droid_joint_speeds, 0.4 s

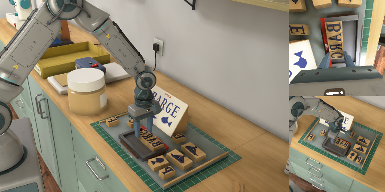R joints -14 38 -18 108 18 38 65, 550 7 927, 0 0 -100, -98 -18 0, 44. Torso joints 577. Base. Camera 167 -812 1561, 38 80 -47, 91 -42 2

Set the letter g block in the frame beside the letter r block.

[0.01, 0.01, 0.00, -0.01, 0.00, 0.00, 0.00, 0.47, 0.000, 0.000, 0.000, 0.000]
